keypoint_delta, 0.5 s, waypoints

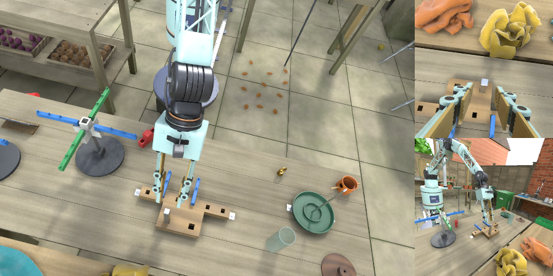R -19 718 269, -10 89 -44, -98 0 21, 46. Base. Camera 1679, 10 83 55, 99 -12 0

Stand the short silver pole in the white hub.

R493567466 B500500500
